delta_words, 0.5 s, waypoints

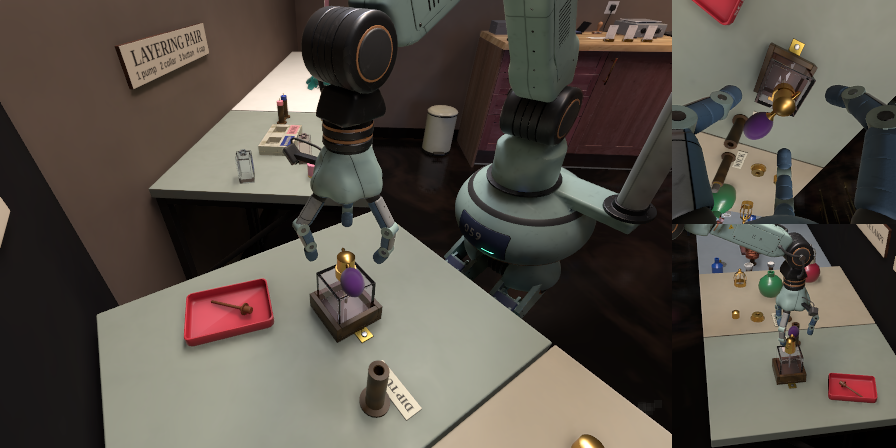R 14 311 380, 1 100 0, 89 -1 45, 91, tips 0 -54 147, 46 26 147, -46 27 147. Base. Camera 473, 0 59 80, 100 0 0

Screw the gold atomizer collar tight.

R right 1 down 55 ccw 1 close 39t500522500i481490500m518489500 B500500500
